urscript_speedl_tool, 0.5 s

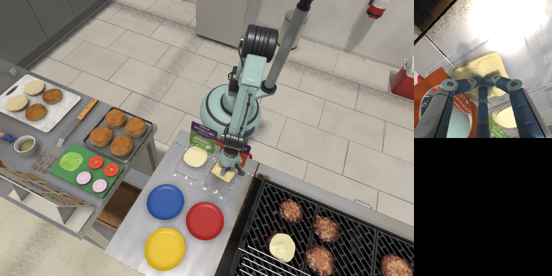R 148 1089 539, 0 100 0, -100 0 0, 5, tips 0 -11 144, 9 4 143, -10 6 143. Base. Camera 1121, 5 84 54, 100 -5 0

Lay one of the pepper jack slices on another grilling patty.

speedl(in_tool([0.025, 0.015, -0.125, 0.00, 0.00, 0.00]), a=5)
rq_move(255)
set_thumb([0.000, 0.004, -0.001])
set_index([-0.004, 0.000, -0.001])
set_middle([0.003, -0.003, 0.000])
set_base([0.000, 0.000, 0.000])
